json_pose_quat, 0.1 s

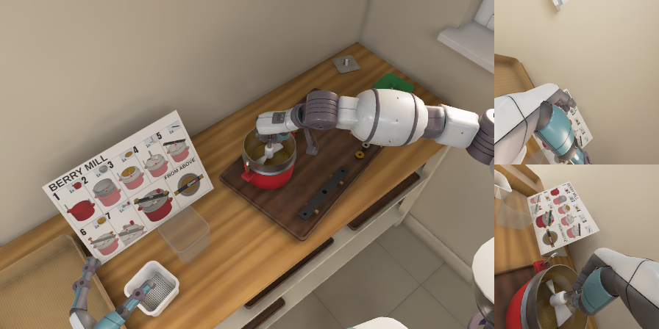R 772 89 181, 31 -8 -95, 51 86 10, 0, tips 22 44 153, 25 72 155, 9 56 79. L 419 559 344, 76 -65 8, -65 -75 12, 119, tips 21 13 152, 30 -130 154, 6 -130 154. Base. Camera 65 381 1146, 54 -17 -82, -32 -95 -2
{"right": {"position": [0.772, 0.089, 0.181], "rotation": [0.161, 0.267, 0.950, 0.005], "gripper": 0.000, "thumb": [0.022, 0.044, 0.153], "index": [0.025, 0.072, 0.155], "middle": [0.009, 0.056, 0.079]}, "left": {"position": [0.419, 0.559, 0.344], "rotation": [0.293, 0.651, -0.196, 0.672], "gripper": 0.119, "thumb": [0.021, 0.013, 0.152], "index": [0.030, -0.130, 0.154], "middle": [0.006, -0.130, 0.154]}, "base": [0.000, 0.000, 0.000]}

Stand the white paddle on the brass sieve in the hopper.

{"right": {"position": [0.772, 0.089, 0.175], "thumb": [0.024, 0.060, 0.147], "index": [0.027, 0.055, 0.149]}}
